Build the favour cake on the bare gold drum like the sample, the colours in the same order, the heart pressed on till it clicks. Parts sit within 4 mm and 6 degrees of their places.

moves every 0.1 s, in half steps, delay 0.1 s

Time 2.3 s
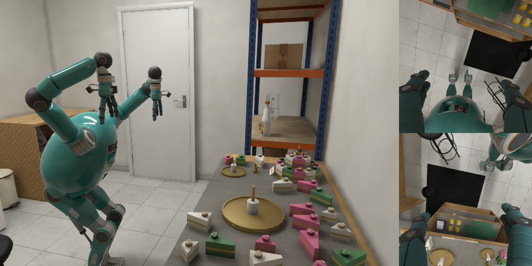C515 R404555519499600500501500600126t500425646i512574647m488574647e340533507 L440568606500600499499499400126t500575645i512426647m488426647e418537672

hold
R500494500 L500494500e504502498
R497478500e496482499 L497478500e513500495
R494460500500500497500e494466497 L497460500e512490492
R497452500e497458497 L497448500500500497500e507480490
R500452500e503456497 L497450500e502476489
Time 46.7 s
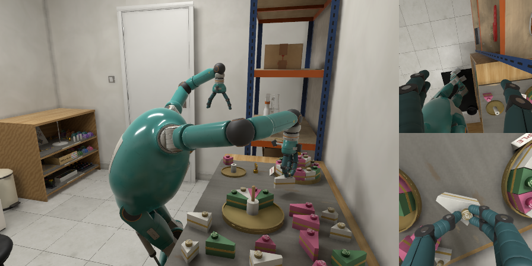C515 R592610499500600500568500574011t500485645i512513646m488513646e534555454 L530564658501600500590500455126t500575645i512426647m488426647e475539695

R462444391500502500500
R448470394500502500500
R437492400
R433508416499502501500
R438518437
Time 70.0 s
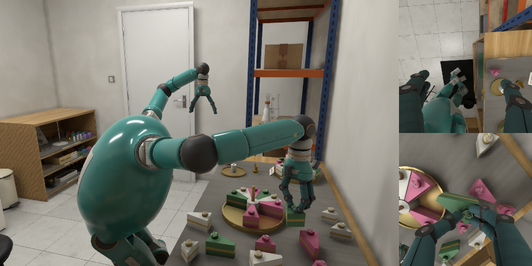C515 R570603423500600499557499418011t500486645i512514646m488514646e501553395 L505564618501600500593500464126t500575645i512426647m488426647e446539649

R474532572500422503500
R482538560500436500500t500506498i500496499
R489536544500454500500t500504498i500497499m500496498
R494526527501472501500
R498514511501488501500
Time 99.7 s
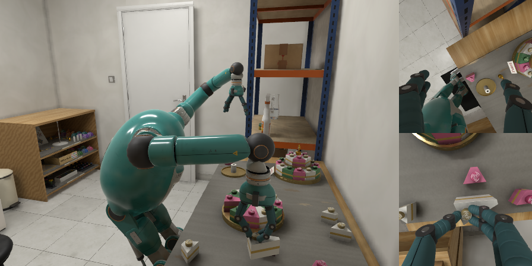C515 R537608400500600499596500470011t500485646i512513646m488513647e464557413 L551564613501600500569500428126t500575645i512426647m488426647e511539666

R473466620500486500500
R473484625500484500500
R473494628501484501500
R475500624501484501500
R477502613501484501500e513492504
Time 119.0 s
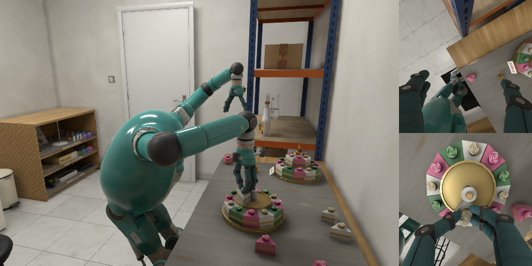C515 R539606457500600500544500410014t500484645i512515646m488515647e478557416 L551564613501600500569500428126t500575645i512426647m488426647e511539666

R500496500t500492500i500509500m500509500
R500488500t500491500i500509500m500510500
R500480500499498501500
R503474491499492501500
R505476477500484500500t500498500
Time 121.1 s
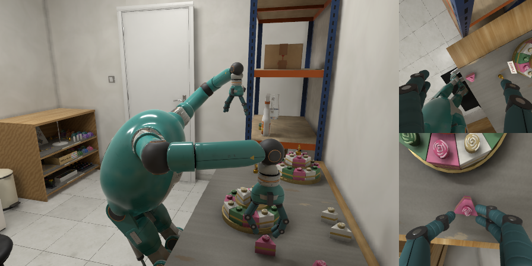C515 R548617412499600499600500492036t500473645i512526646m488526647e474562414 L551564613501600500569500428126t500575645i512426647m488426647e511539666

R500522500t500511500m500488500
R500522500t500511500i500489500m500489500
R500516500t500503499i500497499m500497499
R500510500t500499500i500497500m500497500
R500508500t500502499i500498499m500498499
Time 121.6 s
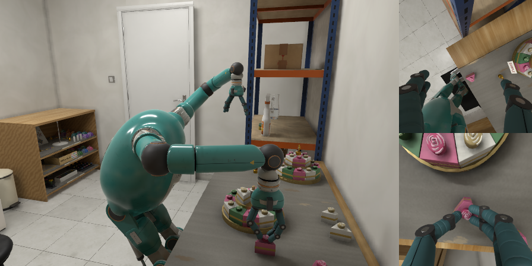C515 R548621412500600499600500492012t500485645i512514647m488514647e473563413 L551564613501600500569500428126t500575645i512426647m488426647e511539666

Rt500507498i500496499m500495499
Rt500510497i500495498m500494498
hold
Ri500494498m500493498
R500502500
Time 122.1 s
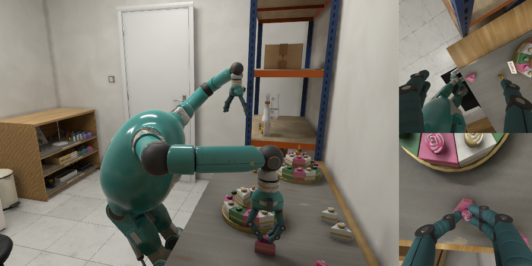C515 R548622412500600499600500492010t500485645i512513646m488513646e473563413 L551564613501600500569500428126t500575645i512426647m488426647e511539666

R500496500
R499480501
R499460507
R499436524
R499424543
R498428564500498500500
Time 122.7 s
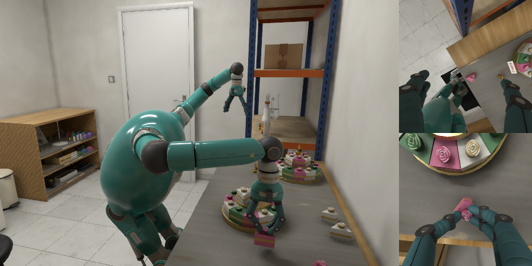C515 R548614414500600499600500492010t500485645i512513646m488513647e474561414 L551564613501600500569500428126t500575645i512426647m488426647e511539666

R497444582
R498470593
R496490595e517492508
R496502586501498501500e517492508
R497504574
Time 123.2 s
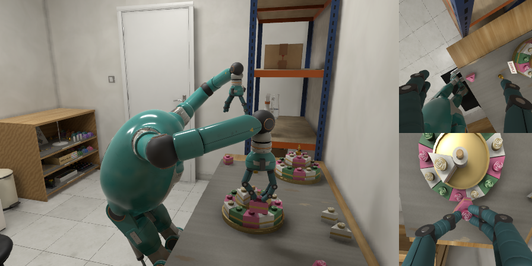C515 R547602436500600498600500493010t500485645i512513646m488513647e477558416 L551564613501600500569500428126t500575645i512426647m488426647e512539666

R498504550
R500504530
R501500514
hold
hold
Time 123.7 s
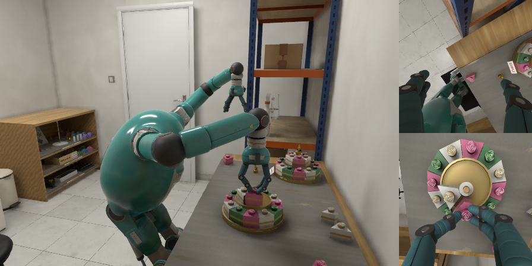C515 R547602449499600499600501493010t500485645i512513646m488513647e481558417 L551564613501600500569500428126t500575645i512426647m488426647e511539666

hold
R499506504501498499500
R496510510501496499500
R495510512500496500500
R496508507
R497510503
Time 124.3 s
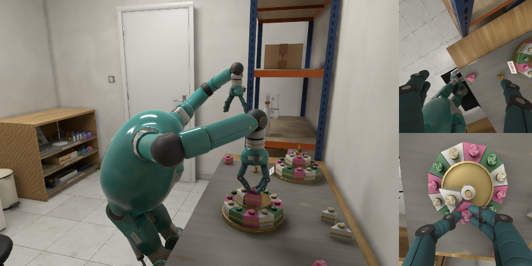C515 R546604450500600500600500496010t500485645i512513646m488513647e480558417 L551564613501600500569500428126t500575645i512426647m488426647e511539666

R499512499
R500510500
R500508500
hold
hold
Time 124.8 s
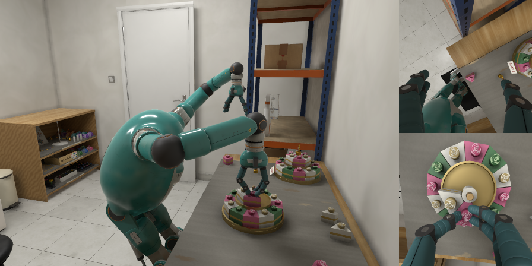C515 R546606451500600500600500496010t500485645i512513646m488513647e480559417 L551564613501600500569500428126t500575645i512426647m488426647e511539666

R500496500
R500490500500502500500
R500490500500508500500
R500492500503512500500
R500500500i500495499m500493497
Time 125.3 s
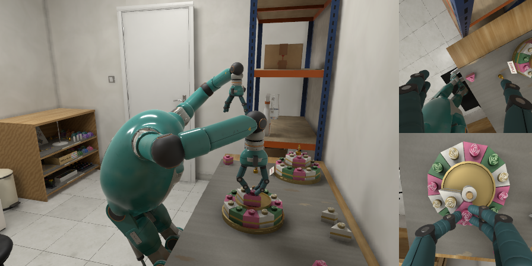C515 R545605451500600500600500493010t500485645i512513646m488513647e480558417 L551564613501600500569500428126t500575645i512426647m488426647e511539666

R500508500
R500510500
R500508500
hold
hold
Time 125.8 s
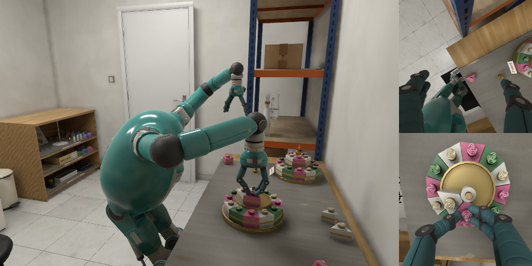C515 R546606451500600501599500490010t500485645i512513647m488513647e480559416 L551564613501600500569500428126t500575645i512426647m488426647e511539666

R500496500
R500492500
R501490501500494500500
R501492501497488500500
R500500500497490500500
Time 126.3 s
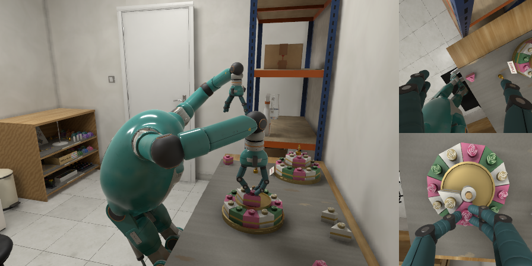C515 R546605451500600501600500491010t500485645i512513647m488513646e480559416 L551564613501600500569500428126t500575645i512426647m488426647e511539666

R500508500
R500510500
R500508500
R500506500
hold
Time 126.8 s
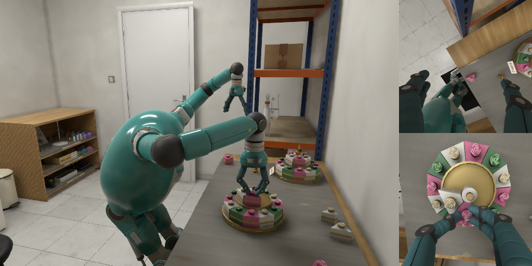C515 R546606451500600500600500496010t500485645i512513647m488513646e480559417 L551564613501600500569500428126t500575645i512426647m488426647e511539666

hold
R500502500t500504499i500497499m500496499
R500500500t500501500i500499500m500499500
Rt500499500i500502500m500502500
Rt500497500i500503500m500503500
R500500500t500496500i500504500m500504500
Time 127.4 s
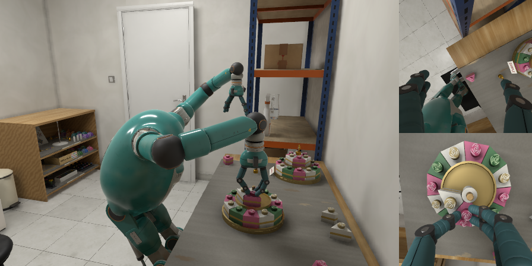C515 R546606451500600500600500496013t500484646i512514647m488515647e480559416 L551564613501600500569500428126t500575645i512426647m488426647e511539666

R500496500t500492500i500510500m500508500
R500490500t500488500i500511500m500510500
R500482497t500493500
R498478487500504500500
R498478473500508500500
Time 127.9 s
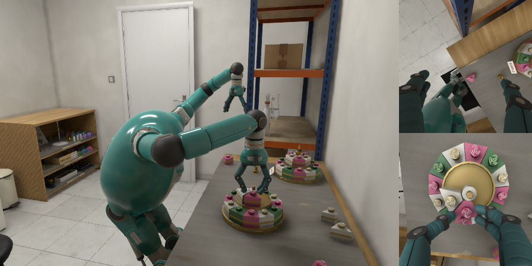C515 R546603450500600499600500496035t500473646i512525647m488525647e480559417 L551564613501600500569500428126t500575645i512426647m488426647e511539666

R494486448500514500500
R493496422500520500500
R491500398500528500500
R490500384500532500500
R491500377500534500500
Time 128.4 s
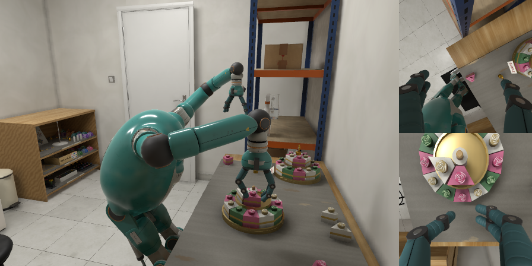C515 R544601431500600500597500477036t500473646i512526647m488526647e474558415 L551564613501600500569500428126t500575645i512426647m488426647e511539666

R490500376499534499500e479492497
R490500376499534499500
R489502377499534499500
R489518377499534501500
R491534380499532501500
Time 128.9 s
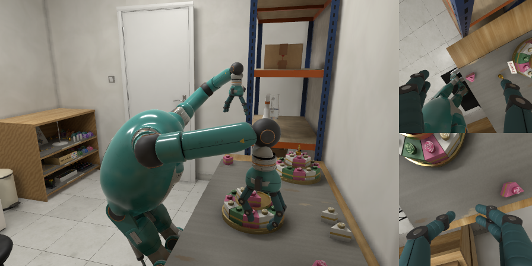C515 R541602397500600500585500447036t500473646i512526647m488526647e469557414 L551564613501600500569500428126t500575645i512426647m488426647e511539666

R492546394497530500500
R493552411497524500500
R496544439497516500500
R500532465499510499500
R499518483
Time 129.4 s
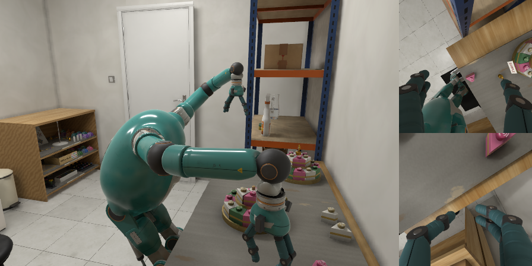C515 R539613373500600500571500429036t500473646i512526647m488526647e477563415 L551564613501600500569500428126t500575645i512426647m488426647e511539666

hold
hold
hold
hold
hold
B500499504
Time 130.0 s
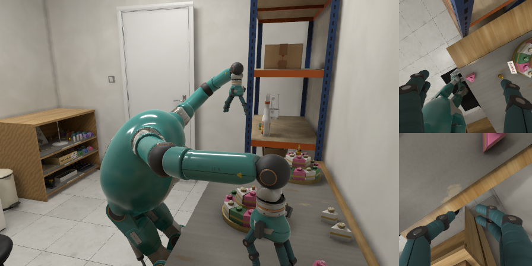C515 R539614372500600499570499429036t500473646i512526647m488526647e478564415 L551564613501600500569500428126t500575645i512426647m488426647e511539666

B499497514
B497493528
B496490541
B495487553
B495484563
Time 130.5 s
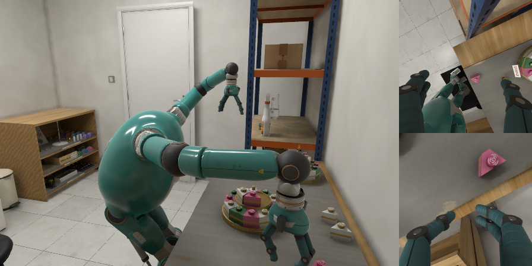C515 R554614379500600499577499436036t500473646i512526647m488526647e487564416 L543564620501600500576500434126t500575645i512426647m488426647e501539669

B494483570
B494483572
B494483572
B494483568
R501500499 B495485562
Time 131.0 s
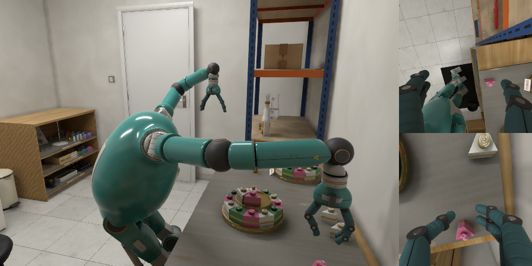C515 R592614406500600499591499458036t500473646i512526647m488526647e517564423 L517564636501600500590499457126t500575645i512426647m488426647e465539672

B496487552
R501500501 B497490541
B498494527
B499498512
hold
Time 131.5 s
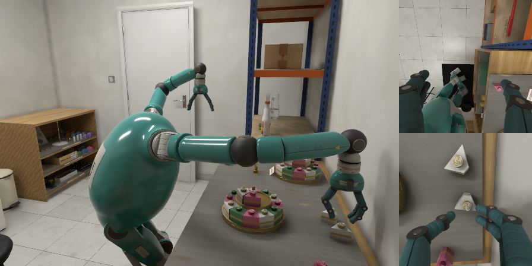C515 R611614427500600499596500473036t500473646i512526647m488526647e536564433 L501564641501600500596499472126t500575645i512426647m488426647e440539668

hold
hold
hold
hold
R500506503500498500500
R502512504500496500500
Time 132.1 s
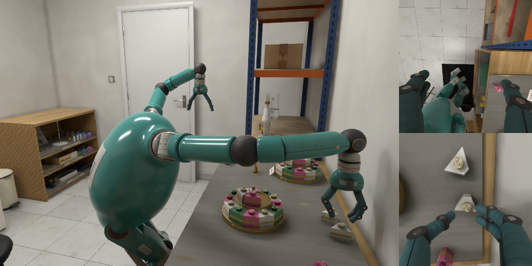C515 R610614427500600499596499473036t500473646i512526647m488526647e536564433 L501564642501600500596500471126t500575645i512426647m488426647e439539668

R503514506499496501500
R500514506500496503500
R500510503
hold
hold
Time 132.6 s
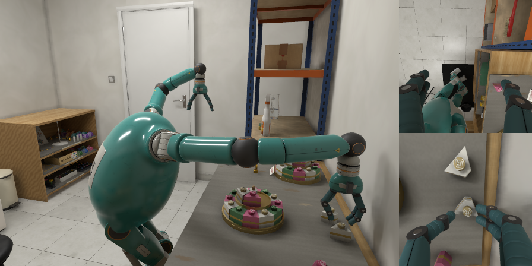C515 R611618428499600499597501476036t500473646i512526647m488526647e537565434 L501564642501600500596500472126t500575645i512426647m488426647e439539668

hold
R501510499t500509500i500491500m500491500
R500520497t500512500i500488500m500487500
R500522497t500512500i500487500m500487500
R501516499t500503499i500497499m500497499
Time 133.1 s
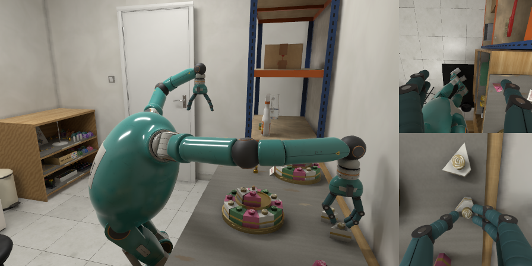C515 R611620428499600499597501476019t500482646i512518647m488518647e537566434 L501564642501600500596500472126t500575645i512426647m488426647e439539668

R501510499t500506498i500495498m500495498
R500506500t500509496i500494497m500493497
R500504500i500493498
hold
Rt500507498
hold
R500500500
R500498500
R490486505500494500500
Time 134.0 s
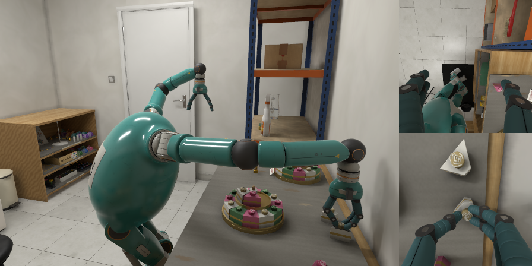C515 R611622427499600499597501476011t500486645i512513646m488514646e537567434 L501564642501600500596500472126t500575645i512426647m488426647e439539668

R478470509500486500500
R455448519500472500500
R436434531501458499500
R418432538501446499500
R404438544500438500500
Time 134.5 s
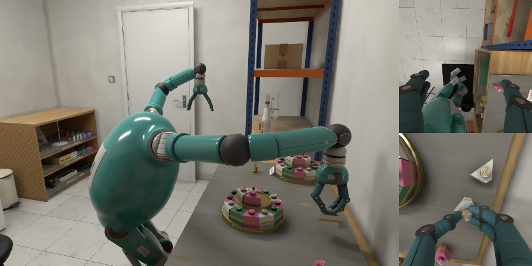C515 R600610433500600499600500501011t500486645i512513646m488514646e528561426 L501564642501600500596500472126t500575645i512426647m488426647e439539668

R397456549499434501500
R397476549501432501500
R398490547503432503500
R400496546501436501500e430476478
R411502543501442501500
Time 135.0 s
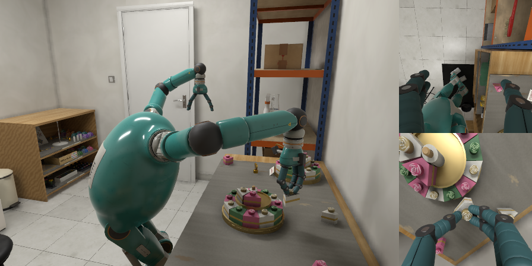C515 R572602445501600499580500559011t500486645i512513646m488514646e505550415 L501564642500600500596500472126t500575645i512426647m488426647e439539668

R429504535501452501500
R450506524500466503500
R469502515501478501500
R486500506
R496500502501498501500
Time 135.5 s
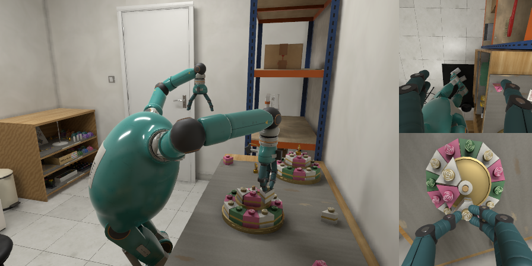C515 R557602452501600500556500583011t500486645i512513646m488514646e494547412 L501564642500600500596500472126t500575645i512426647m488426647e439538668

hold
hold
R493506502500498500500m500495499
R487510502500496500500
R487510499
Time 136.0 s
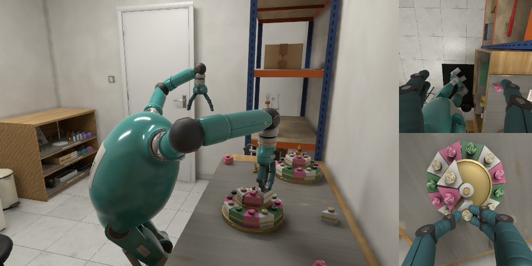C515 R556603453500600500555500584011t500486645i512513646m488514646e493546412 L501564642501600500596500472126t500575645i512426647m488426647e439538668

R491508497
R496508499
R499510501
R500510500
R500510500
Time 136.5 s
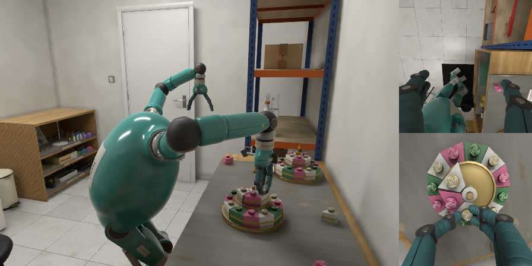C515 R554605452500600500554500584011t500486645i512513646m488514647e491546412 L501564642501600500596500472126t500575645i512426647m488426647e439538668

hold
R500502500
hold
hold
Rt500504499i500497499m500497499
R500500500t500501500i500499500m500499500
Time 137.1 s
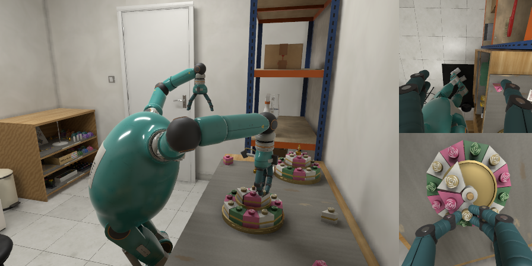C515 R554606452500600500554500584011t500486645i512513646m488514647e491546412 L501564642501600500596500472126t500575645i512426647m488426647e439538668

Rt500498500i500502500m500502500
Rt500497500i500503500m500503500
R500498500t500496500i500504500m500504500
R500496500t500492500i500509500m500509500
R500490500t500490500i500510500m500510500
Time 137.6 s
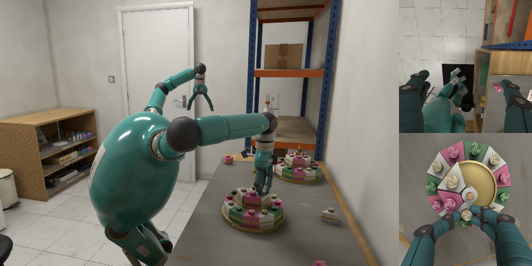C515 R554606452500600500554500584016t500483645i512516646m488517647e491546412 L501564642501600500596500472126t500575645i512426647m488426647e439538668

R500486500
R500480497t500496500
R503476491500504500500m500501500
R510480474500512500500
R517488453499522501500
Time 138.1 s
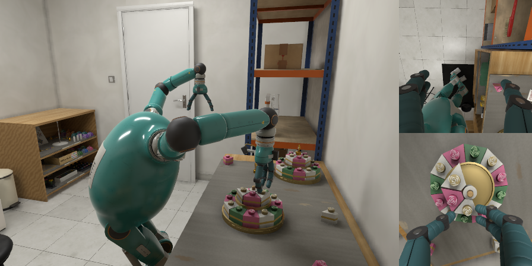C515 R555602452500600500555500583036t500473645i512526646m488526647e491546412 L501564642501600500596500472126t500575645i512426647m488426647e439538668

R524496427499532501500
R529500407500542500500
R536502394499548499500
R538508388499552499500e510506501
R540520387499552499500
